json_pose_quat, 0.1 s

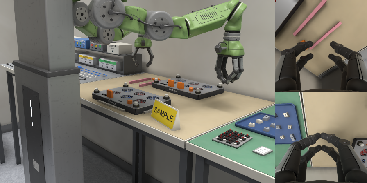R 453 -349 132, 0 -1 -100, 0 100 -1, 0, tips 18 -7 146, 18 6 146, -18 7 146, -18 -6 146. L 563 254 98, -1 0 -100, -72 69 1, 42, tips 19 29 147, 18 -29 147, -18 -29 147, -18 29 147. Base. Camera -545 -956 382, 64 72 -26, 75 -66 1
{"right": {"position": [0.453, -0.349, 0.132], "rotation": [0.001, 0.001, -1.000, 0.003], "gripper": 0.000, "thumb": [0.018, -0.007, 0.146], "index": [0.018, 0.006, 0.146], "middle": [-0.018, 0.007, 0.146], "ring": [-0.018, -0.006, 0.146]}, "left": {"position": [0.563, 0.254, 0.098], "rotation": [0.003, 0.394, -0.919, -0.003], "gripper": 0.042, "thumb": [0.019, 0.029, 0.147], "index": [0.018, -0.029, 0.147], "middle": [-0.018, -0.029, 0.147], "ring": [-0.018, 0.029, 0.147]}, "base": [0.000, 0.000, 0.000]}

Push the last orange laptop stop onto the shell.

{"right": {"rotation": [0.002, 0.001, -1.000, 0.002], "thumb": [0.018, -0.005, 0.145], "index": [0.018, 0.001, 0.145], "middle": [-0.018, 0.004, 0.144], "ring": [-0.018, -0.003, 0.144]}, "left": {"position": [0.605, 0.218, 0.086], "rotation": [-0.001, 0.533, -0.846, 0.001]}}
